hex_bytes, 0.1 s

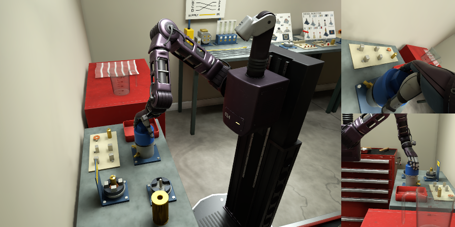R -109 572 787, 0 100 0, -72 0 69, 81, tips 13 -10 104, 18 90 104, 3 88 105, -11 87 101, -23 84 88. Base. Camera 703, 0 53 85, 100 0 0

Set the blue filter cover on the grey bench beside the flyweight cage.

80480180080380276733E8007E98038008008008008407FE8008008007FF81A7FB800800800
